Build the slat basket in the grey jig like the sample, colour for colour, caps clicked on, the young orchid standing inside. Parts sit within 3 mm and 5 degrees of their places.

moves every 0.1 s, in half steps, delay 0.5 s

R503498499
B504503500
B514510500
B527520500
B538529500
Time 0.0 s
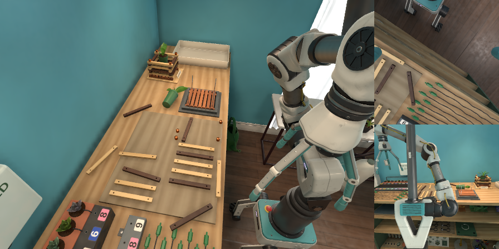C546 R555598303500600500490500401175t500404700i583548700m417548700e574568382

B543533500
R502500487 B542531500
B534525500
B522515499
hold
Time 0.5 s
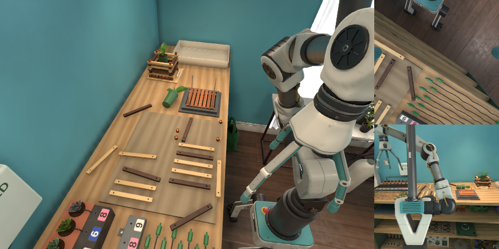C546 R548598301500600499490499401175t500404700i583548700m417548700e568568378

hold
hold
hold
hold
hold
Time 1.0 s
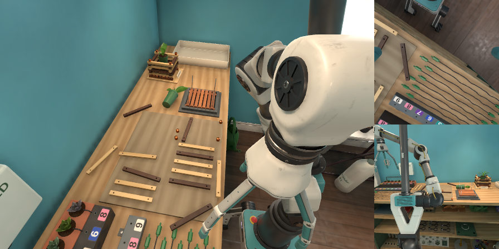C546 R529598286501600501490501401175t500404700i583548700m417548700e548568366

hold
hold
hold
hold
hold
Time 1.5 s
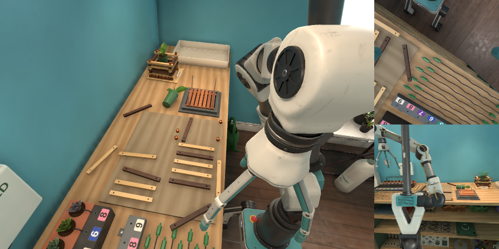C546 R530598289500600500490500401175t500404700i583548700m417548700e548568367

R501500498
hold
Re495496504
Re496490507
Re496486509
R503500499e493484510
Re492482512
Re494480513
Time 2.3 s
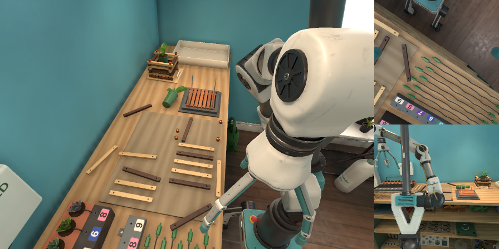C546 R530598288500600500490500401175t500404700i583548700m417548700e548569367

R503500499e496476514
Re496474514
Re497472515
Re498470513
Re498468513
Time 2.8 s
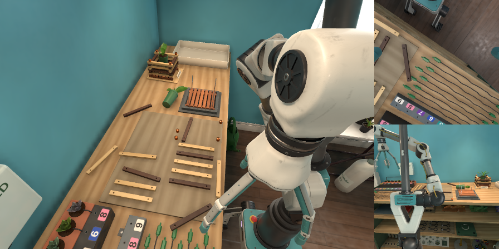C546 R530598288500600500490500401175t500404700i583548700m417548700e548565369

Re498466513
Re498464513
Re498462513
Re499460512
Re499460512
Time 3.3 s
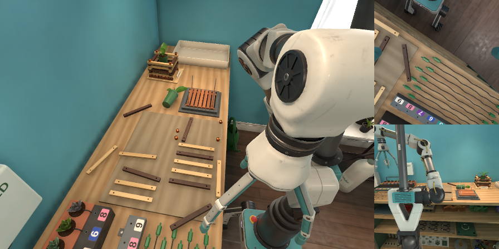C546 R530598288500600500490500401175t500404700i583548700m417548700e548559371

Re499460512
R501500498e501460510
Re499462509
Re500462507
Re498464506
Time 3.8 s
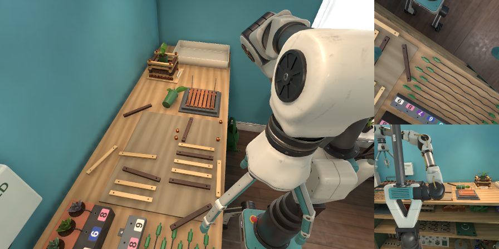C546 R530598288500600500490500401175t500404700i583548700m417548700e549551374

Re500462507
Re498462506
Re498460506
Re498460506
Re498460503
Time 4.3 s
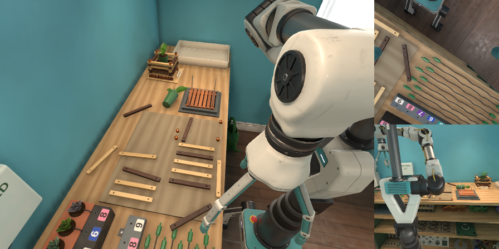C546 R530598288500600500490500401175t500404700i583548700m417548700e549542376

Re498462503
R504498498e496464502
Re496464502
Re496464502
Re494464501
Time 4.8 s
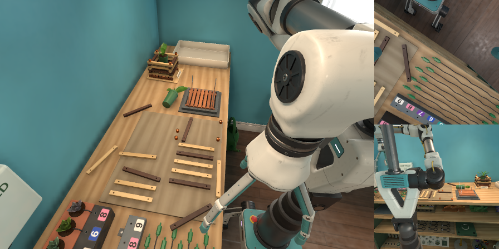C546 R530598288500600500490500401175t500404700i583548700m417548700e549534377

Re494462501
Re496460499
Re494460498
R501498498e494464498
Re494470498
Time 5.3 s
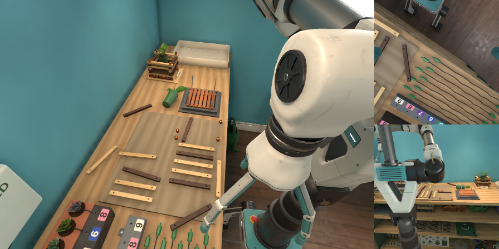C546 R530598288500600500490500401175t500404700i583548700m417548700e549525378

R501498498e494476498
Re496478499
R504496498e496480499
Re496484499
Re496488499
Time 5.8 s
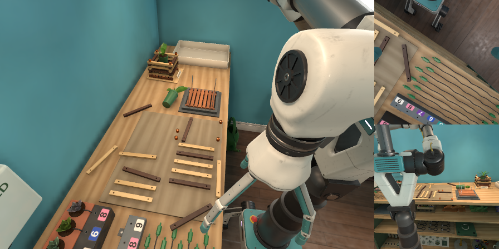C546 R530598288500600500490500401175t500404700i583548700m417548700e548517378

hold
Re497492501
hold
hold
hold
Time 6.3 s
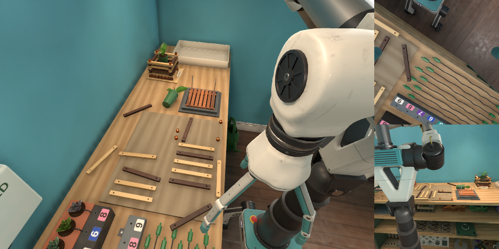C546 R530598288500600500490500401175t500404700i583548700m417548700e547512377

hold
R501496498
R498494499500502500500
R493490500497508498500
R482482505492516497500e488510525
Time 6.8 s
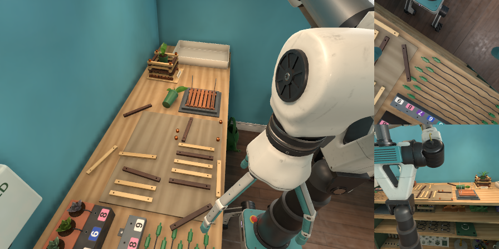C546 R530598288500600500490500401175t500404700i583548700m417548700e547510377

R471474512489524495500e481516543
R458464520486534493500e475524558
R442456529481544489500e472532570
R427452540477554487500e471542586
R413450557475564483500e471552601
R401452576473574479500e472560614
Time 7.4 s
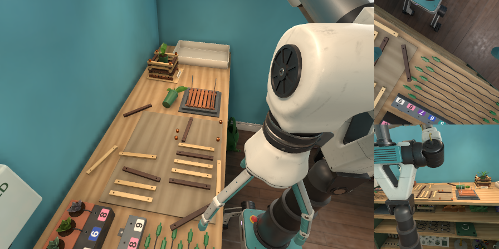C546 R529597288501600498486498401175t500404700i583548700m417548700e547511379

R389456597473582475500e477570624
R381464620474588471500e484580631
R374476644473594465500e494590635
R372492669475600462500e505600640
R375508693476604457500e520604643
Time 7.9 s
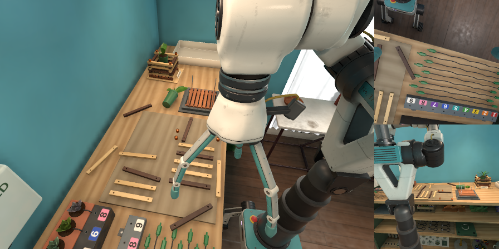C546 R518589293505599485459488410175t500404700i583548700m417548700e541518394

R385524714478608454500e533604640
R398542735480610451500e547600635
R417558750482610447500e562600631
R439572760484608446500e572598623
R462582766485606444500e583588613
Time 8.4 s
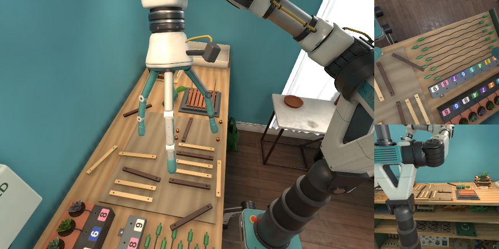C546 R491581319507591459408490461175t500404700i583548700m417548700e539534422

R484588764486602445500e595580602
R508590758490598447500
R528584745490592450500e602560581
R545578728492586454500e600550570
R557572709493580457500e594542558
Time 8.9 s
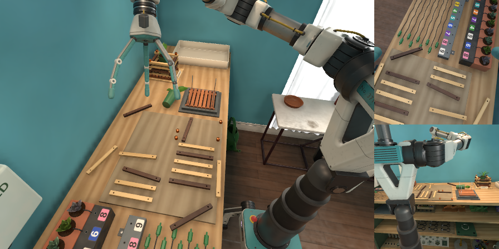C546 R469590368499581442411525537175t500404700i583548700m417548700e549556451

R564562685495570461500e583532546
R563552660496562466500e572524536
R561540632497552472500
R554530603498542477500
R544520575499530483500
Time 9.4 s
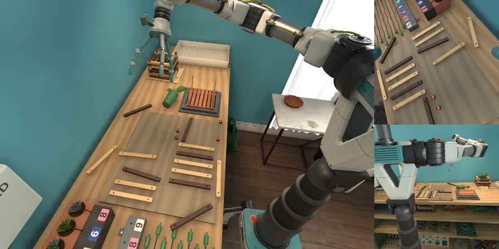C546 R470608422486578439470556578175t500404700i583548700m417548700e571570470

R529512546501518488500
hold
hold
hold
R502496497
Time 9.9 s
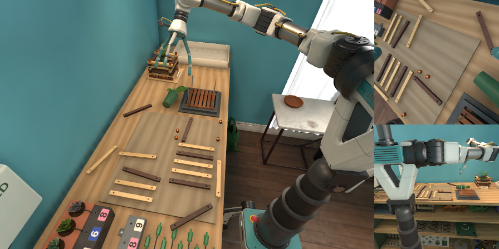C546 R482620457479580443520560577175t500404700i583548700m417548700e587574478

hold
hold
hold
hold
R503494495
R504494493
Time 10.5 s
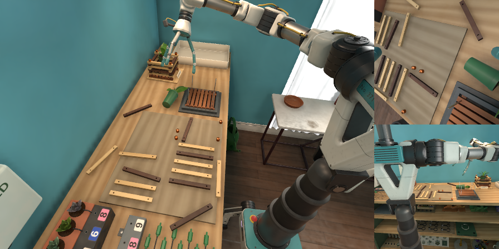C546 R486622463479581445530559575175t500404700i583548700m417548700e590574479

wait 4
R499508502t500505500i495497500m505497500
R494522506t500511500i491495500m509495500
R488542511503500499500t500512500i490494500m510494500
R483556518t500511500i491495500m509495500
R481568521t500511500i490495500m510495500
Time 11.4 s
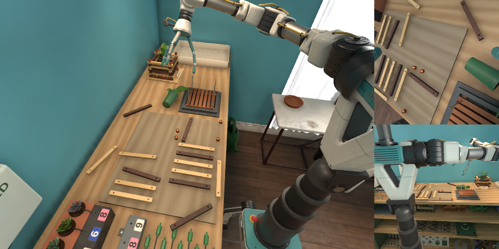C546 R486622463479581445530559575175t500404700i583548700m417548700e591574479

R481576521503500499500t500511500i491495500m509495500
R481580521504500501500t500511500i491494500m509494500
R484582516t500511500i491494500m509494500
R488578514504500501500t500511500i490494500m510494500
R492576509t500511500i490495500m510495500
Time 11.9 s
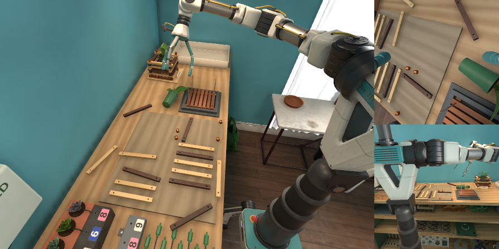C546 R484629465479581446530558576149t500419700i570540700m430540700e588576479

R497570505t500511500i490495500m510495500
R497566501t500504500i495497500m505497500
R501558498t500518498i477487497m523487497
R501552498t500503500i498498500m502498500
R502546497t500511499i487492499m513492499
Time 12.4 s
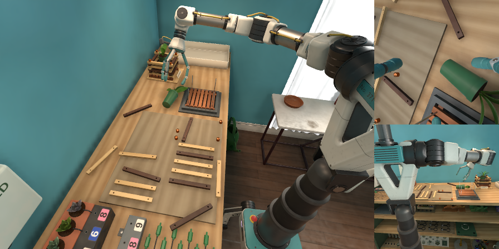C546 R480646470480582447530557577112t500438700i555531700m445531700e582582476

R502540497t500493501i509505501m491505501
R504536498
R504530498
R502524497
R503520495
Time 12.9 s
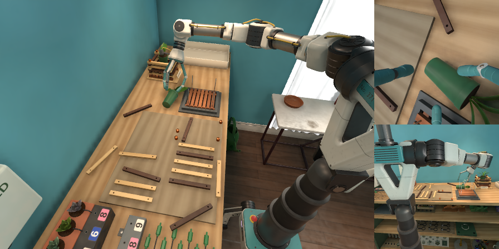C546 R479660471480583448530556577078t500453699i539522699m461522699e579587473

R502514497
R502510497
R502506497
hold
hold
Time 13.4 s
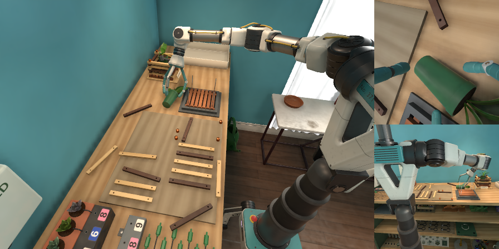C546 R479668471480583448530556577090t500449700i545525699m455525699e578590472

R504498498
hold
hold
hold
Rt500503500i497499500m503499500
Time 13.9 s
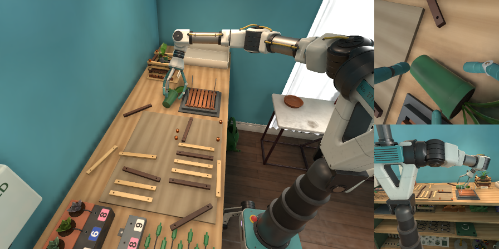C546 R479671471480583448530556577090t500449700i545525699m455525699e577591471

Rt500508500i493496500m507496500
R502498497t500512500i490494500m510494500
Rt500512500i490494500m510494500
Rt500512500i490494500m510494500
Rt500501500i499499500m501499500
Rt500503499i494497499m506497499
Rt500505498i490495498m511495498
Rt500507498i489495498m511495498
Rt500507499i488495498m512494498
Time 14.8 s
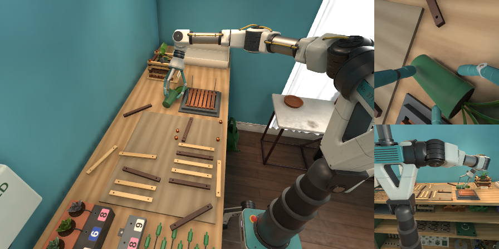C546 R479671471480583448530556577067t500461700i535520700m465520700e577592471

hold
hold
Rt500501500
hold
hold
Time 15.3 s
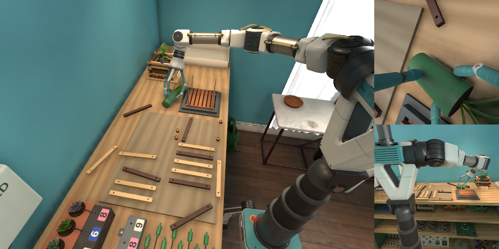C546 R479671471480583448530556577057t500469698i533516699m468517700e577592471

Rm512497498
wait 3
R502490497
R502482497
R502470497e493486500
R505460496
R505450496
R504442498
R503430499501500498500
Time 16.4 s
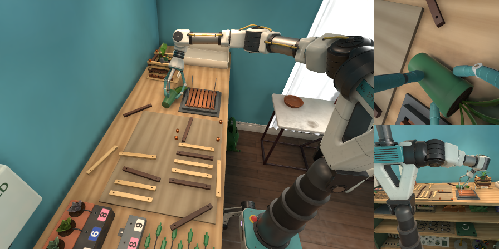C546 R479671471480583448530556577053t500472698i532516699m468515700e577592471

R506422502504498498500
R508410506516494494500
R514402512527488492500
R520402523537482488500
R529410536539480488500
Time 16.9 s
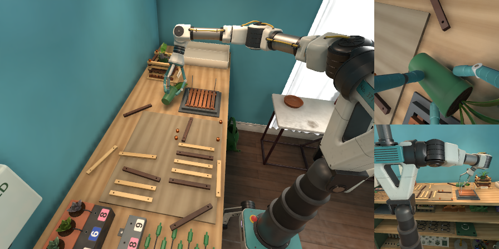C546 R479663471479583448530556577053t500473698i532515699m468515700e579588473

R538424547541480489500
R546436557541482489500e504464505
R553454564543482490500
R554466570542482492500
R556480571543480493500
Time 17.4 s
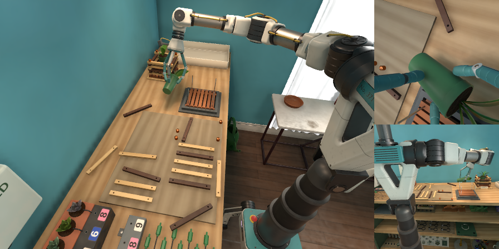C546 R481646474486589458527545585053t500473698i532515699m468515700e580581475

R555490573542480495500
R557500572544480496500
R559508571543482497500i488497498
R559514571544482498500
R559520571543482500500
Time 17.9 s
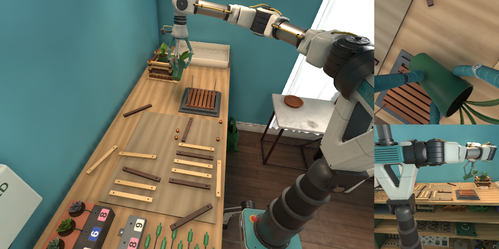C546 R491635488497599485517515597053t500473698i532515699m468515700e583574476

R557528570543480500500
R557532570542482502500
R556538567542482502500
R555542566543482505500i488498498
R554548563543480505500
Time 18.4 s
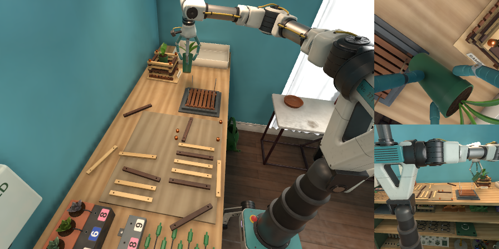C546 R501635504500599513505487599053t500473698i532515699m468515700e594574481

R553552562543480507500
R552560559542480509500
R548566554541480511500
R540564541535482509500
R530558527530486508500
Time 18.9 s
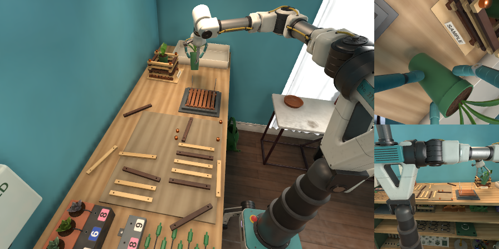C546 R514643523495589545491454589053t500473698i532515699m468515700e610575484

R519548515523490506500
R513538506517494504500
R506522502508496503500
hold
hold
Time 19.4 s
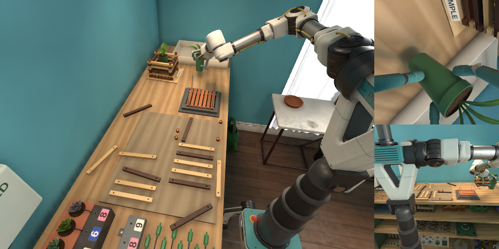C546 R523655537483571568483430569053t500473698i532515699m468515699e623575485

hold
hold
hold
hold
hold
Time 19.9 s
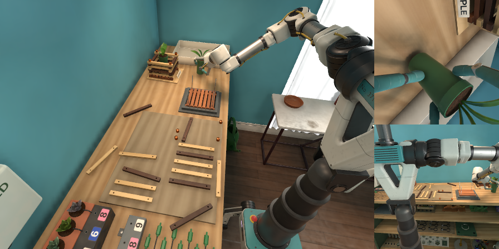C546 R525662540478563575482422560053t500473698i532515699m468515699e624576484

hold
R501500498497500498500
R502504501492500494500
R502508501
R500510500m512498498
R501510496
R502508497
R502502497
hold
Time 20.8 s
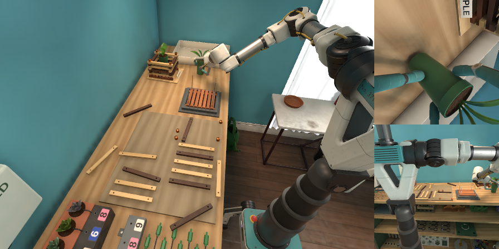C546 R525663541479565573481424562053t500473698i532515699m468515699e624576484

Ri487499498
hold
hold
Ri494499499m506499499
R502498497t500499500i500499500m501500500
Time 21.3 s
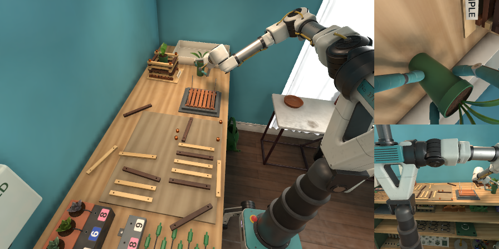C546 R525666541479566572480425563053t500473698i532515699m468515699e623576484

Ri501500500m499501500
Rt500498500i501501500m499501500
R501496498t500498500i501502500m498502500
Rt500497500i502502500m498502500
Rt500489501i506506500m494505500
Rt500483501i510509500m490508500
Rt500483501i510509500m490509500
Rt500489500i505505500m495505500
Rm499502500
hold
